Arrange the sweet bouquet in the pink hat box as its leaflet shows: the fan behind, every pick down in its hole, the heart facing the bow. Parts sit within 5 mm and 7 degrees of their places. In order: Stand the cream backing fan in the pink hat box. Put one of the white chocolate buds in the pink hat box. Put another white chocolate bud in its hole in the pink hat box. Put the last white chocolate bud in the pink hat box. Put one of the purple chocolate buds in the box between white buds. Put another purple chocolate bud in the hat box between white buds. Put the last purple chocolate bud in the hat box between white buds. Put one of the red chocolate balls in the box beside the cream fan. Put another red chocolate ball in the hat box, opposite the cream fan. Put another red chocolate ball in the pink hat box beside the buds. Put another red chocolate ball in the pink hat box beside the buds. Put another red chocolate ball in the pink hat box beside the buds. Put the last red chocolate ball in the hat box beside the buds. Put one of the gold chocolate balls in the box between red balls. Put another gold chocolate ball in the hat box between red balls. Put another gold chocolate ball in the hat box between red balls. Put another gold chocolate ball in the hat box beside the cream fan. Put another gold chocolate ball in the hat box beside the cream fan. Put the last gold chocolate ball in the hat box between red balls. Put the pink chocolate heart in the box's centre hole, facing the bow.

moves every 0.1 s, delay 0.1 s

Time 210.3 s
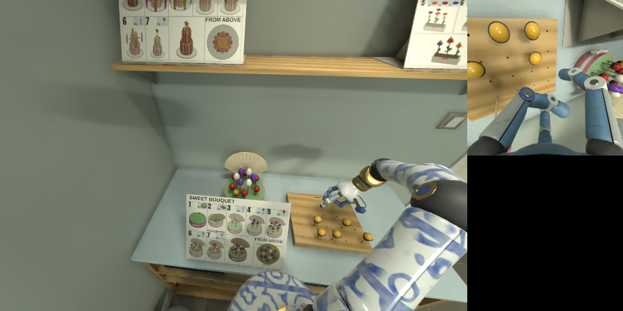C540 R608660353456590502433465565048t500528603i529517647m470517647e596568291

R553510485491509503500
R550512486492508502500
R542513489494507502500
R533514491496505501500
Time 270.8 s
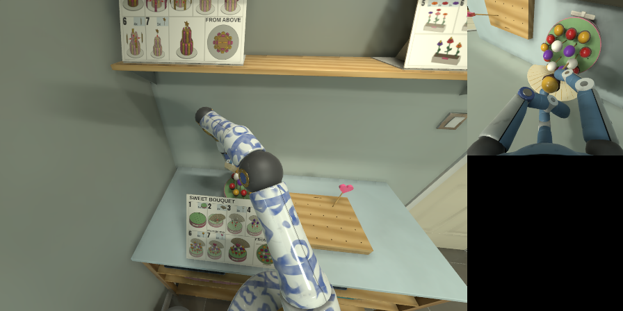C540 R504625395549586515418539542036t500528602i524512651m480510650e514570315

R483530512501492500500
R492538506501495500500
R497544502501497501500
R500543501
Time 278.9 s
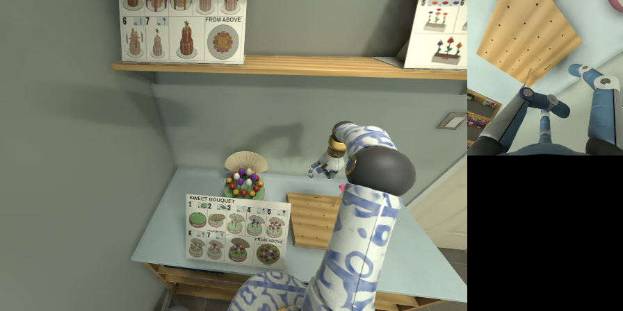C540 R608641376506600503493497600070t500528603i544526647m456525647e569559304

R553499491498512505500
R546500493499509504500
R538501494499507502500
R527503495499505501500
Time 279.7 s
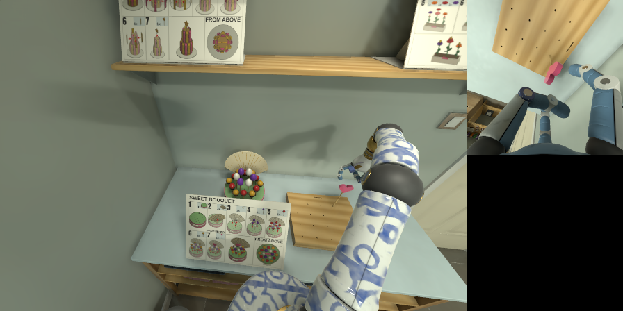C540 R633642372500600500512500599070t500528603i544526647m456525647e584572308

hold
R500508500
R500517500
R500523500
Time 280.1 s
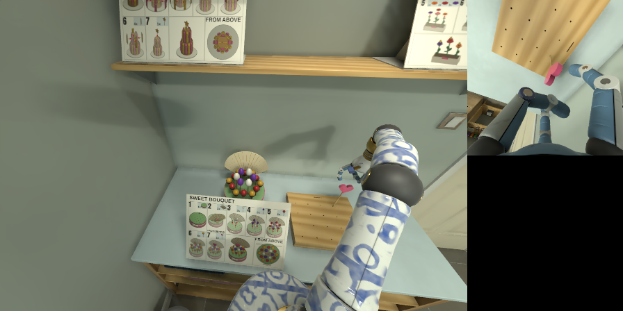C540 R633645372500600500511500599070t500528603i544526647m456525647e584572308

R499524499
R499521499
R500515500
R500508500
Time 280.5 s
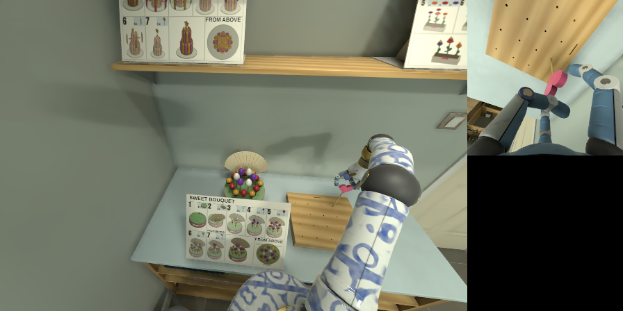C540 R633653372500600500511500599070t500528603i544526647m456525647e585573309

hold
hold
hold
Ri492495500m509495500
Ri494496501m507496501
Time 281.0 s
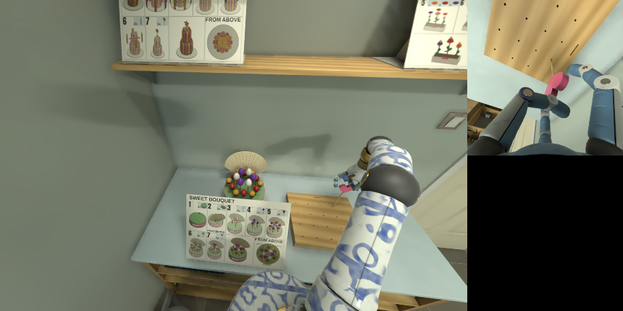C540 R632655372500600500511500599070t500528603i544526647m456525647e585574309

Ri494496501
Ri495497501m506497501
Ri494496500m507496500
Ri493496500m507496500
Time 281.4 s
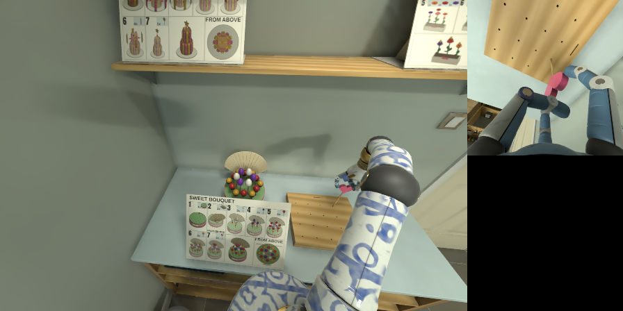C540 R632655372500600500511500599060t500528603i537521648m463521648e585574309

Ri492497500m508496499
Rm507498499
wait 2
R501500501
R501499503
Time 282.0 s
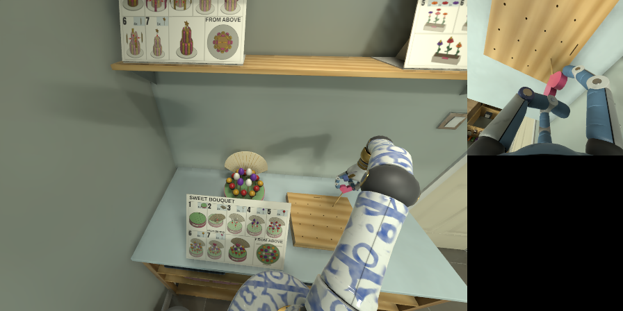C540 R633655372500600500511500599058t500528603i537520649m464519648e585574309

R501494503
R500487501
R500477500
R499470500
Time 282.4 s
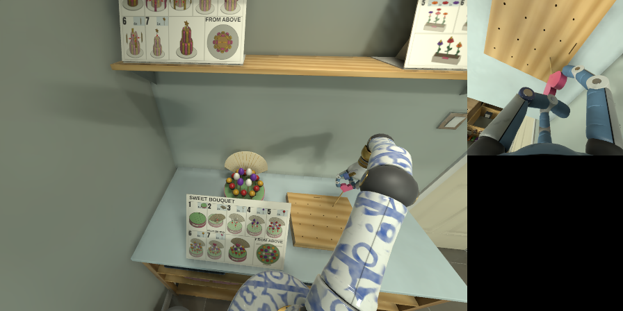C540 R633651373500600500511500599057t500528603i537519649m464519648e585574309

R494468501
R486469502
R474471505
R464474506501500499500
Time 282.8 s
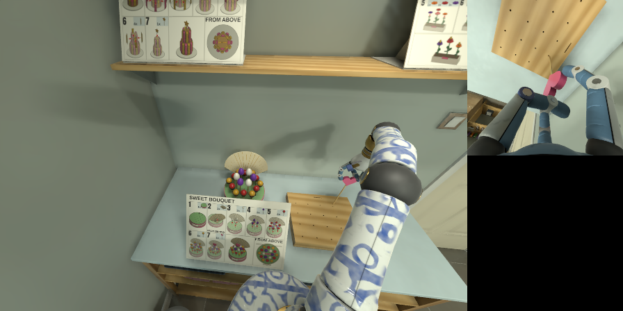C540 R629638374500600500511500599057t500528603i537519649m464519648e580569307

R455476506
R449477504502500499500
R448480502503500499500
R447482500504500499500
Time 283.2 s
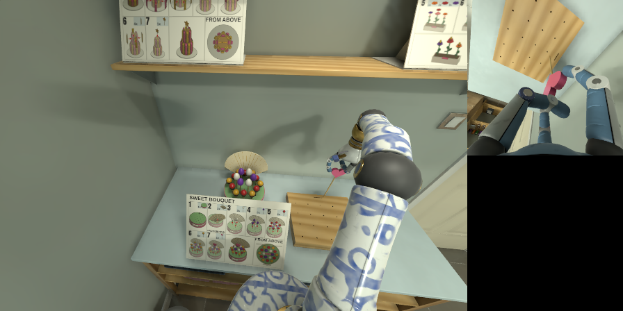C540 R610628376502600503511497599057t500528603i537519649m464519648e568557302

R446482500505500499500
R446482500505500499500
R446482501504500500500
R448482502504500500500
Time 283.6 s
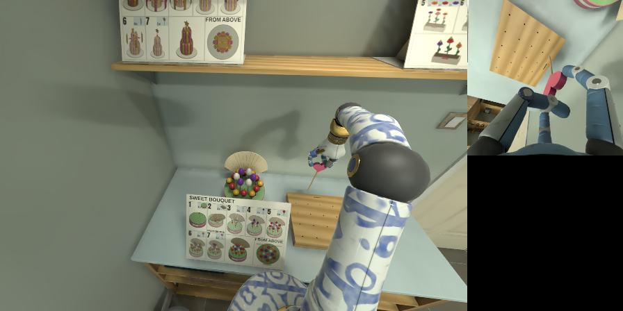C540 R587621376504599510511489599057t500528603i537519649m464519648e557547293

R449482503504500501500
R450482503503499501500
R454484502503499502500
R458486502503500502500
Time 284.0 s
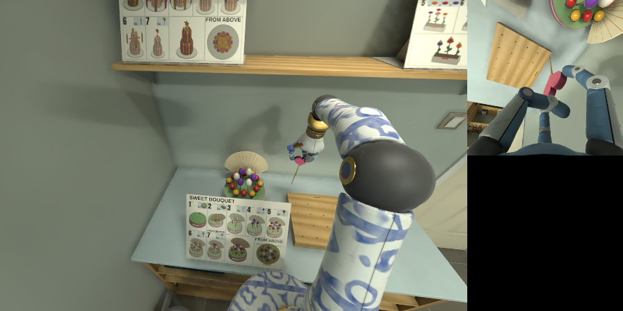C540 R566614377504599516511484598057t500528603i537519649m464519648e549543287

R466488502
R474490504501500501500
R486494503
hold
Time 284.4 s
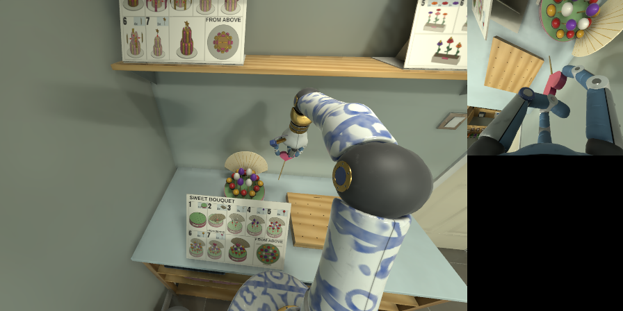C540 R553609379502598518511481598057t500528603i537519649m464519648e546542286

hold
hold
R490497502500499501500
R480493503501499502500
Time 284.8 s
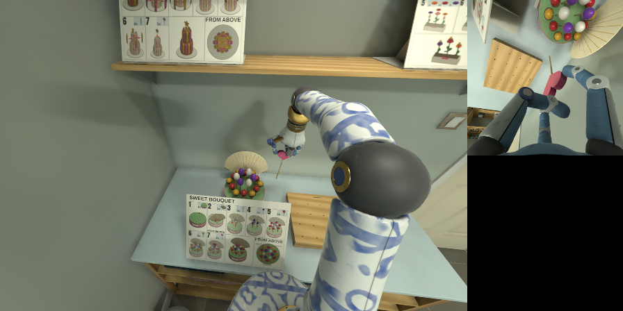C540 R552609379502598518511482598057t500528603i536519649m464519648e546542286

R469489504
R462487505501500502500
R454488508501500502500
R452490510500500503500
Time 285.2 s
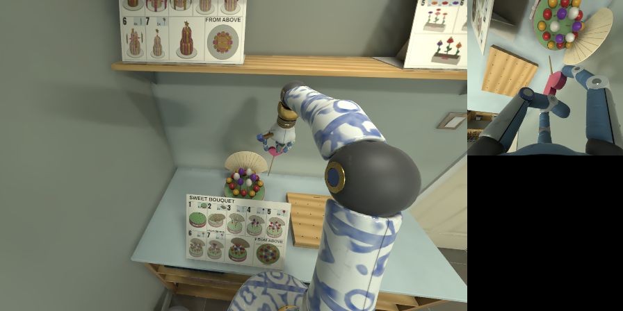C540 R538604381499598520511481597057t500528603i536519649m464519648e543543288

R454497510
R460506509500500502500
R471517506
R481526504500500501500
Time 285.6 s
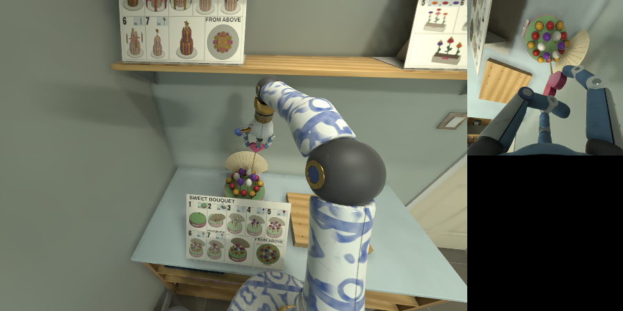C540 R520605384497598519512481598057t500528603i537519649m464519648e538546293

R491535504499499501500
R496540506497499500500
R498535512494500499500
R497526518491500499500
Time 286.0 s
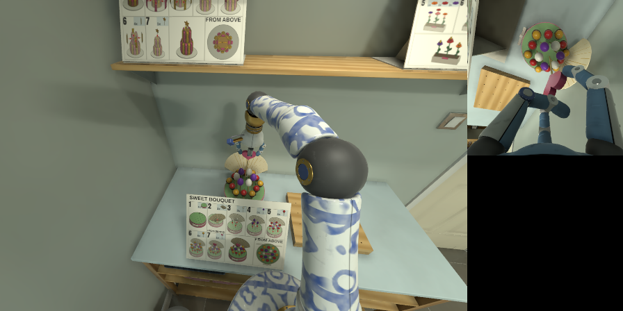C540 R516619387496599516511485598057t500528603i536519649m464519648e537550300

R496519521490500499500
R497516520490500498500
R498515515492500498500
R498515509495500499500
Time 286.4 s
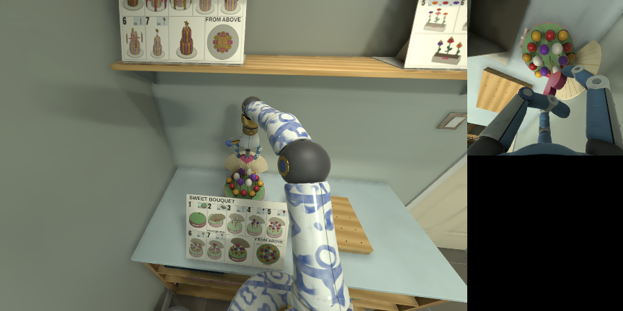C540 R515627394499600502511499599057t500528603i536519649m464519648e533564315

R499509503
hold
hold
hold
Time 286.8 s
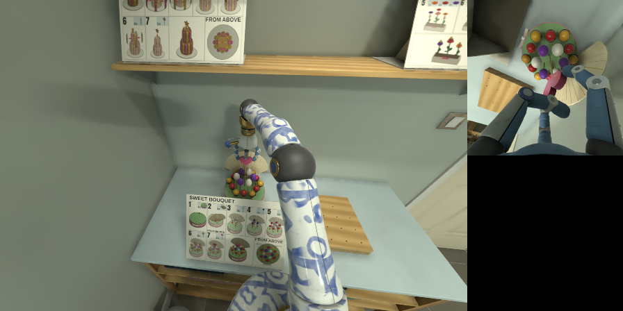C540 R515631396499600499511501599057t500528603i536519649m464519648e533566317

hold
R501502500
R501505500
R501506500
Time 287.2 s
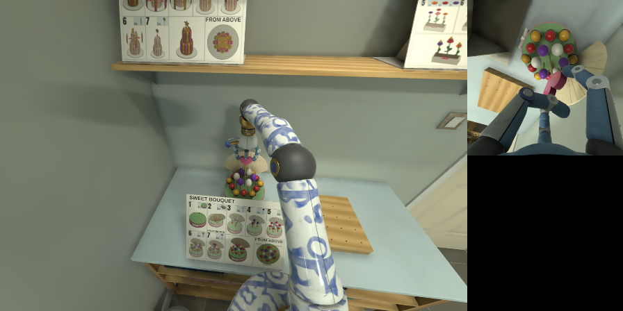C540 R515631396499600499511501599057t500528603i536519649m464519648e533566317

R501506500
R501505500
R501505500
R500505499
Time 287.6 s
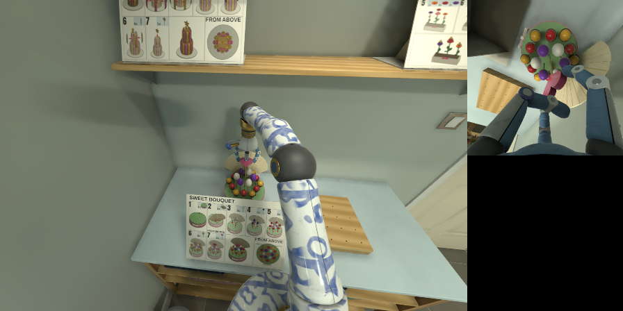C540 R515634396499600499511501599057t500528603i536519649m464519648e533566318

R500506499
R500506500
R500506500
R500505500
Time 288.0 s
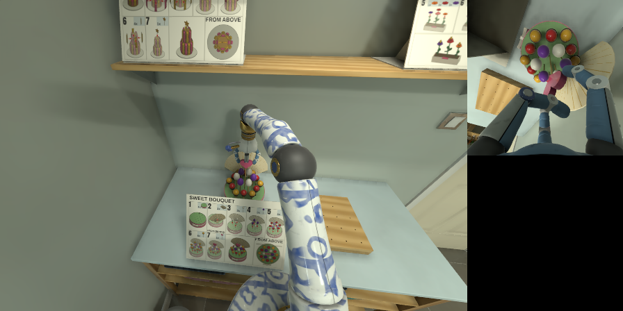C540 R515636396499600499511501599057t500528603i536519649m464519648e533566318

R500505499
R500505499
R500505500501501500500
R499505500
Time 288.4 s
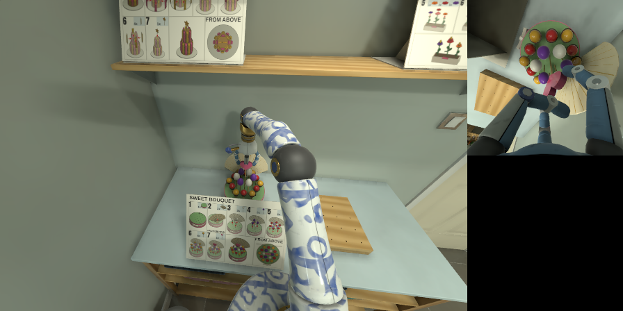C540 R515639396499600499511501599057t500528603i536519649m464519648e533566318

R499506499
R500506499
R500505500
R500505500
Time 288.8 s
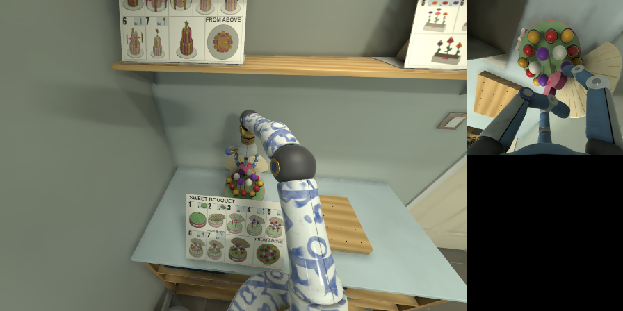C540 R515641395499600500512501599057t500528603i537519649m464519648e533566317

R500506500
R500506500
R501506500
R500505500
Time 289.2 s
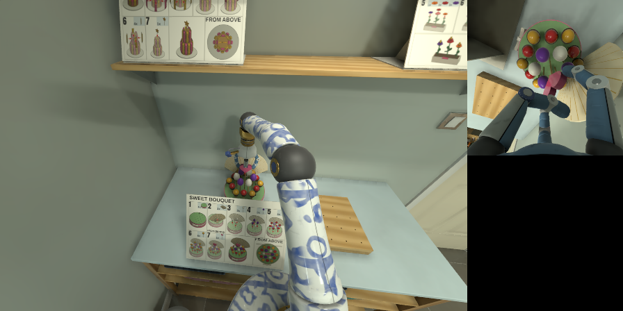C540 R515644396499600499512501599057t500528603i537519649m464519648e533567318

R500504500
hold
hold
hold
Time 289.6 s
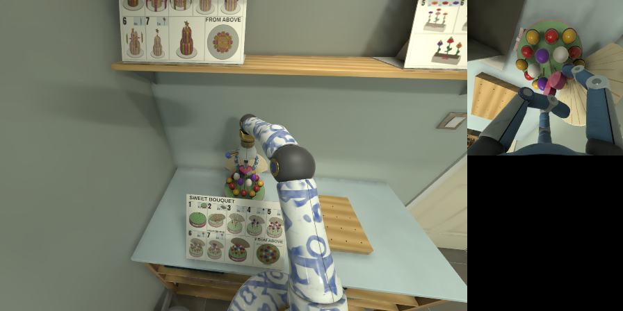C540 R515645396499600499512501599057t500528603i537519649m464519648e533567318

R500500500
Ri509505500m491505500
Rm490506501
Ri510506500
Ri506504499m493504499
